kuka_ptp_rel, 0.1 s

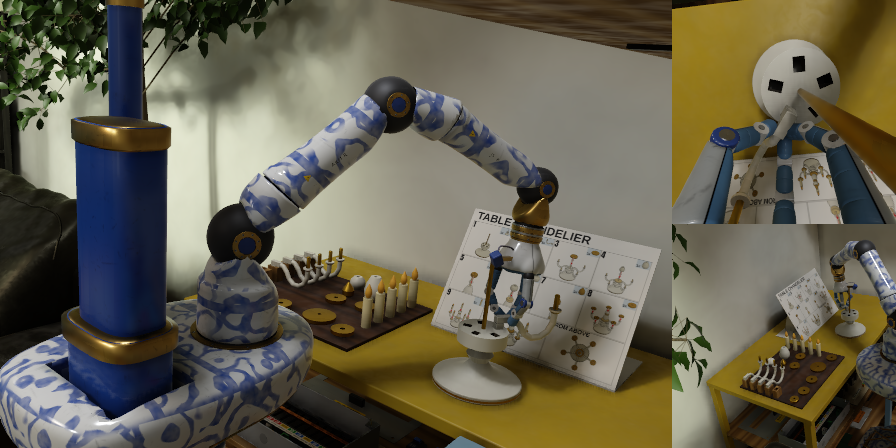R joints 30 41 -8 80 1 67 -91, 470 -309 137, -14 2 -99, 58 81 -7, 9, tips 0 -18 147, 8 6 144, -8 6 144. Torso joints 508. Base. Camera -631 -772 582, 75 62 -25, 65 -76 7

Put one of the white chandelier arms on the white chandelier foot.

PTP_REL {A1 0.53, A2 0.41, A3 0.38, A4 -0.08, A5 0.51, A6 -0.37, A7 -0.50}
GRIP(0.0)
SET_thumb({thumb_x 0.0, thumb_y -3.0, thumb_z 2.0})
SET_index({index_x -1.0, index_y 3.0, index_z 0.0})
SET_middle({middle_x 1.0, middle_y 3.0, middle_z 0.0})
